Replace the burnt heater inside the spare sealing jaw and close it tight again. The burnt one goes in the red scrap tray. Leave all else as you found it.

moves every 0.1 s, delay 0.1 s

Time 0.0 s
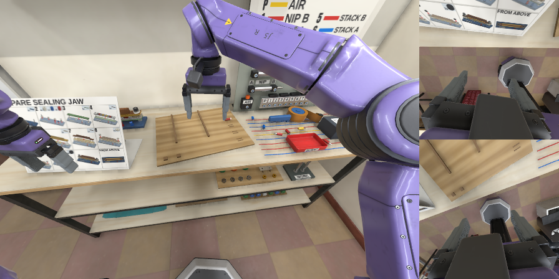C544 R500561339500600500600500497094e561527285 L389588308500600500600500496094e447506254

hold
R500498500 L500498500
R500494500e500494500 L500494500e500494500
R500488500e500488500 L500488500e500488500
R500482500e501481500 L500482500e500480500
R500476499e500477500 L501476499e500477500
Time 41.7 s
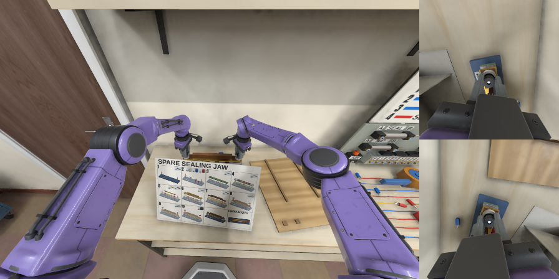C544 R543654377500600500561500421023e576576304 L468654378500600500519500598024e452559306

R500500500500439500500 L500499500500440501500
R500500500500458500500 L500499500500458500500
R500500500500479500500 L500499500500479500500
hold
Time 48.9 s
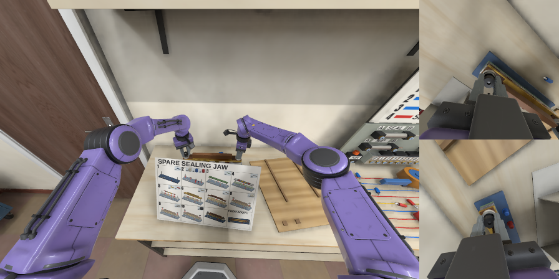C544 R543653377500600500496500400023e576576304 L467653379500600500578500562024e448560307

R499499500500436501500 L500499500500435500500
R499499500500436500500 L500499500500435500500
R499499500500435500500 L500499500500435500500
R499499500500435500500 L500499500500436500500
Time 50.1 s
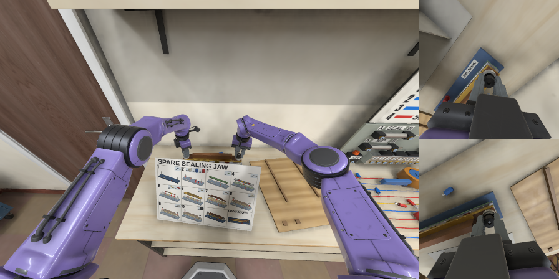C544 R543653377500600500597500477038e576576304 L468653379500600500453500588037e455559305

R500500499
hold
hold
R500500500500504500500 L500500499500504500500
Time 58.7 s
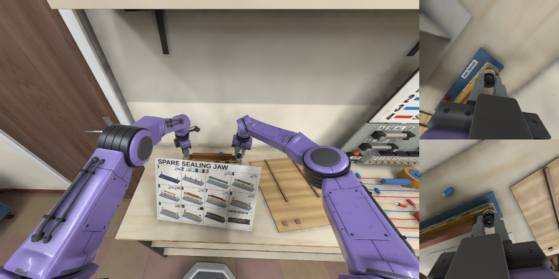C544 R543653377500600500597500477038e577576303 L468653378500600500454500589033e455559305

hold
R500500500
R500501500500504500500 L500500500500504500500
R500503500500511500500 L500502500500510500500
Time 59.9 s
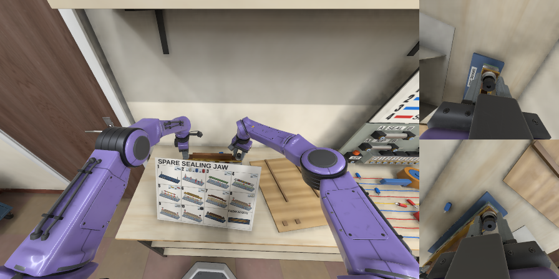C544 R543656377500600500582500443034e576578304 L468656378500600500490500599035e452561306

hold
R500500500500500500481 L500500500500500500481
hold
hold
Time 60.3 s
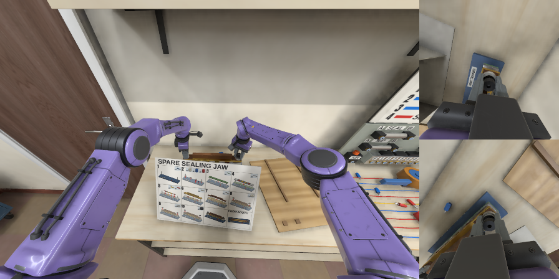C544 R543656377500600500582500443025e576578304 L468656379500600500490500599025e452561306

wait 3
R500495500 L500495500
R500491500 L500491500
R500490500 L500491500
hold
L499498499
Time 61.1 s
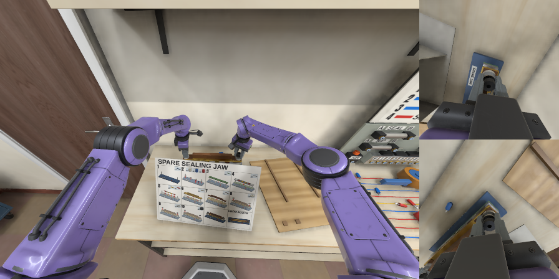C544 R543653377500600500582500443025e577576304 L468653379500600500490500599025e452559306

hold
hold
R500492500 L500490500
R500484500 L500482500
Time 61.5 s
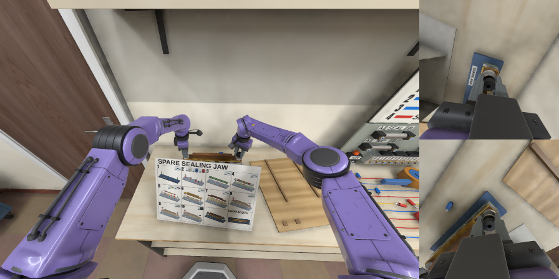C544 R543653377500600500582500443025e577576303 L467653378500600500490500599025e452559306

R500479499 L500478500
R500482499 L500481499
R500485499 L500484499
R502487500499502500500 L497485499
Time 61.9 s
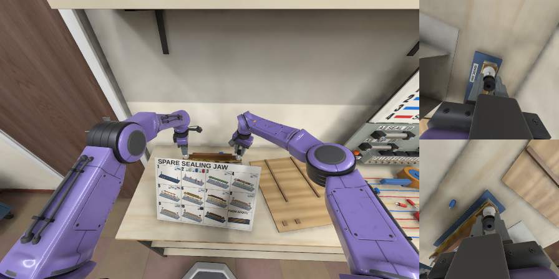C544 R543646377500600500582500443025e578572303 L467646379500600500490500599025e452554305

R510489498500508500500 L484490495
R520491496500517500500 L468494491
R534495493500528500500 L449497486
R545497491500538501500 L436498482
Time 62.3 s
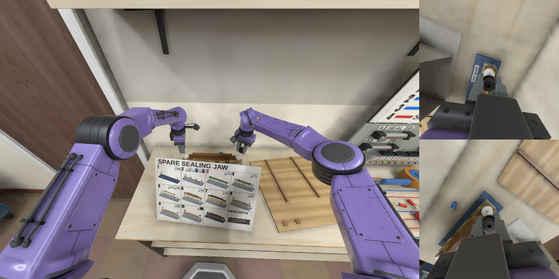C544 R547643376500600500574500433025e583569302 L460643376500600500490500599025e446548302

R555501489500546501500 L428499480
R558507488500549500500 L427501479e459483490
R554517488499546500500 L433510481e461493493
R545527491499538500500 L441523484e466505498
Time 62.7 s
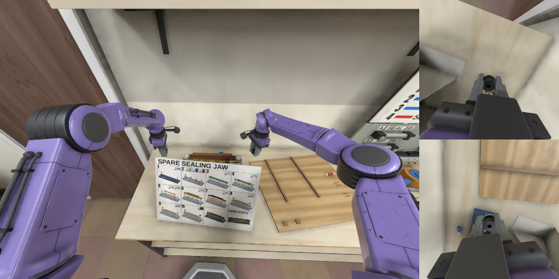C544 R566644373500600500526501404025e597569296 L435643369501600500490500599025e432541299

R529542494500525500500 L461544489e480522508
R516554498500513499500 L480560495e491536515
R505557499 L495567499e499543517
R501552500500501500500 L500563501
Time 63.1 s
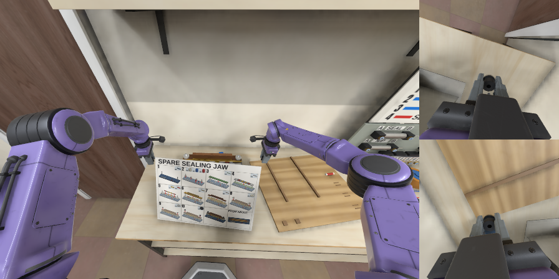C544 R577660371500600500497500400025e599578296 L422659365500600499490501599025e427552303

R500539500 L502547501
R499526500 L502531500
R500512500 L501515500
R500505499
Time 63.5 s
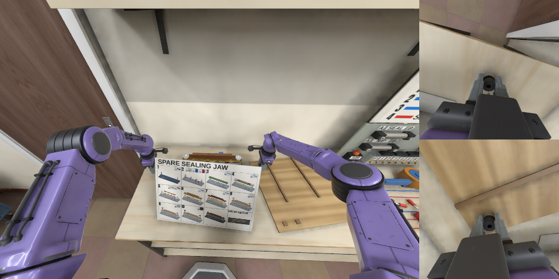C544 R577674371500600500496500400025e596585297 L422676365500600500490500599025e427563306

hold
hold
hold
R500499500500500500516 L501500500500500500517
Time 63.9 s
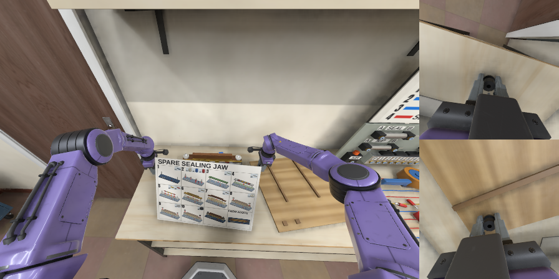C544 R577674371500600500496500400025e596585297 L422677366500600500490500599025e427563306

hold
hold
hold
R499498500 L500498499
R499490500 L500488499
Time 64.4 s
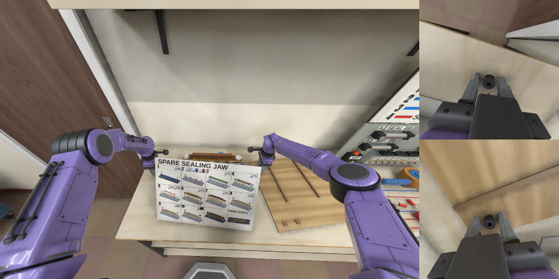C544 R577674371500600500496500400041e596585297 L422677366500600500490500599042e427563306

R500480500 L499474500
R501465499 L499455500
R499455499 L501442500
R494449500 L509436502
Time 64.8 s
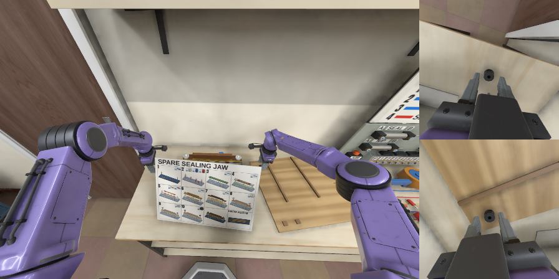C544 R577664371500600500496500400041e599578296 L422663366500600500490500599042e427552303

R486451502 L520440504
R475460505 L538459510e519480493
R463471507 L555479515e528497502
R453484510 L567494519e535511509
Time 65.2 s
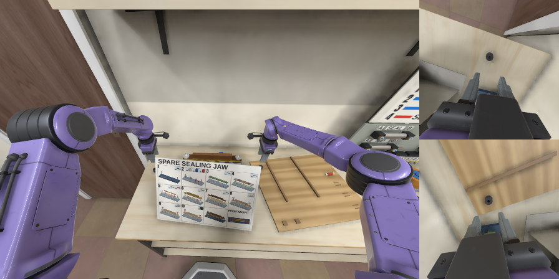C544 R569648373500600500496500400041e597571297 L434646369500600500490500599042e433543301

R446493511 L570499520e538517510
R445498511 L570501519e538521509
R449500509 L566501516e535524508
R460503507 L552503512
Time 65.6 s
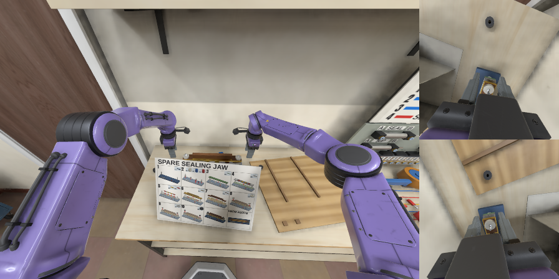C544 R550646376500600500496500400041e584571302 L458646376500600499490500599042e447550304

R473505505 L535505508
R486504503 L517504505
R494502501 L507502502
hold
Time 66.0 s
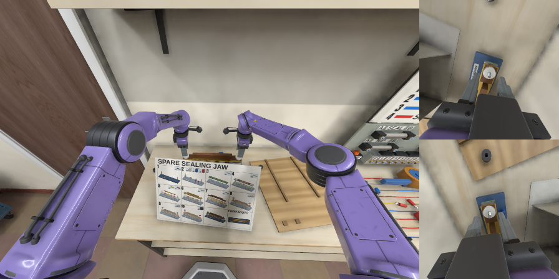C544 R543648377500600500496500400041e577573303 L468648378500600500490500599042e452555305

hold
hold
R500506500 L500507501
R501513500 L499514501
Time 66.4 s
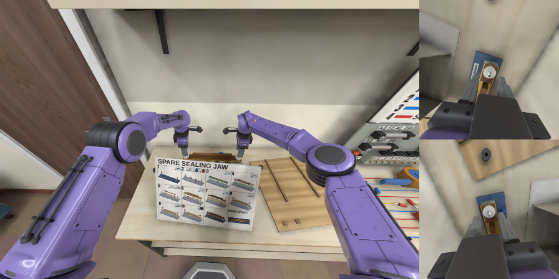C544 R542648377500600500496500400041e577574303 L468648378500600500490500599042e452556305

R500519500 L499519500
R500520500 L500519500
R500519499 L500518500
R500516499 L500516499
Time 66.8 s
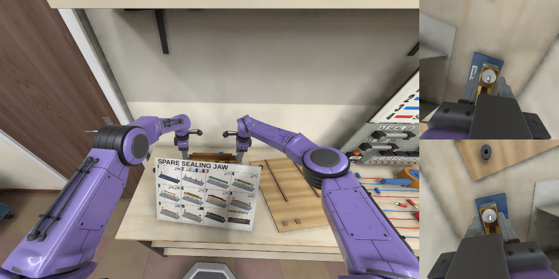C544 R543655377500600500496500400041e576577303 L468655378500600500490501599042e452560306

R500510499 L500510500
R500504500
hold
hold
